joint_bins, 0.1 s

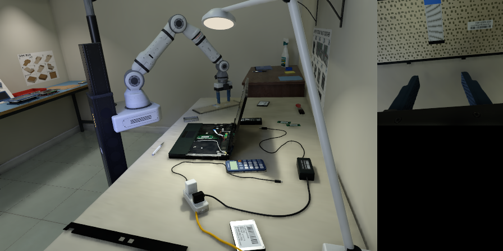R joints 17 41 101 0 39 -102, 585 -163 65, 0 0 -100, 100 -10 0, 66. Torso joints 454. Base. Camera -404 -1427 505, 46 82 -35, 85 -52 -9

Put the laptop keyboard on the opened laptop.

128 132 128 128 124 128 152 128 128 128 128
